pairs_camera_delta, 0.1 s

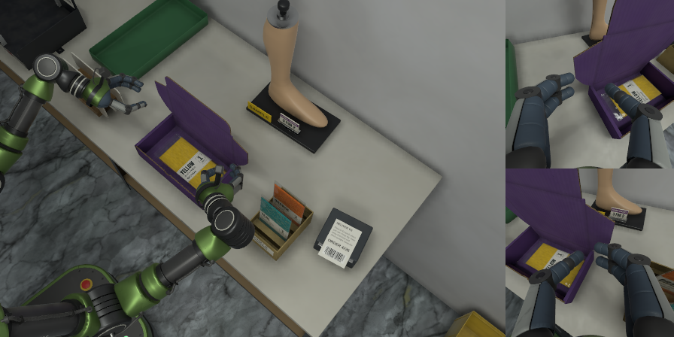R -69 6 1208, 19 -50 85, 98 18 -11, 16, tips 0 -17 146, 12 15 146, -12 16 146. L -323 -208 1313, 82 -2 57, 31 85 -42, 44, tips 0 31 145, 12 -30 147, -12 -30 147. Base. Camera 1267, 0 -44 -90

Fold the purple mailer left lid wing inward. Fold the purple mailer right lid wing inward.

R: position x=+13 y=+1 z=-2 rotation rx=+2.6 ry=-0.4 rz=-0.1 grip=-1 thumb thumb_x=+0 thumb_y=+0 thumb_z=+0 index index_x=+0 index_y=+0 index_z=+0 middle middle_x=+0 middle_y=+1 middle_z=+0 | L: position x=+0 y=+0 z=+0 rotation rx=+0.0 ry=+0.0 rz=+0.0 grip=+1 thumb thumb_x=+0 thumb_y=+0 thumb_z=+0 index index_x=+0 index_y=+0 index_z=+0 middle middle_x=+0 middle_y=+0 middle_z=+0 | base forward=+0 left=+0 turn_left=+0.0
